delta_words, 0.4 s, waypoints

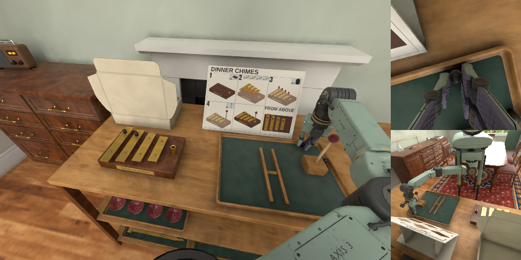R 466 503 496, 8 98 16, 91 0 -42, 15. Base. Camera 532, 0 65 76, 100 0 0

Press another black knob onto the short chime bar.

R left 42 up 56 ccw 1 close 8 B500500500
